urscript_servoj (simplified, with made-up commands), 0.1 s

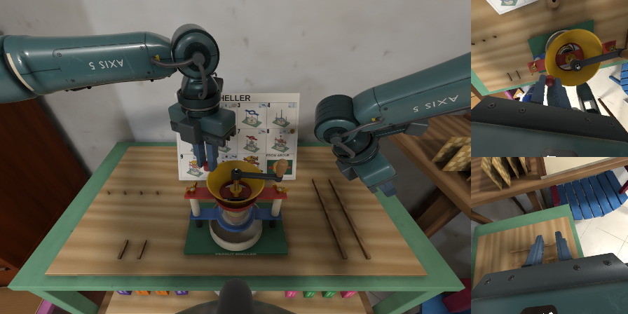R joints 130 30 -139 117 -84 96 159, 396 -304 241, 0 -70 -71, -100 0 0, 24. L joints 106 25 -93 99 -75 92 46, 428 59 272, -1 1 -100, -47 -88 0, 17. Torso joints 373. Base. Head 0 40. Camera 114 0 551, 77 0 -64, 0 -100 0
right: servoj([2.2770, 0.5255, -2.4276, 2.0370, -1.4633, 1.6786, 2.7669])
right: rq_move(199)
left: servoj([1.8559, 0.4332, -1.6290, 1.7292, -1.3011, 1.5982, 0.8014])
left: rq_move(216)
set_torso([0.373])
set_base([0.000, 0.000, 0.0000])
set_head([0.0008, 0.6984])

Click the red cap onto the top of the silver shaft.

right: servoj([2.2687, 0.5575, -2.4333, 2.0511, -1.4950, 1.6860, 2.7661])
left: servoj([1.8913, 0.3009, -1.6083, 1.6113, -1.2658, 1.6204, 0.9002])
left: rq_move(234)
set_base([0.000, 0.000, -0.0001])
set_head([0.0023, 0.6994])
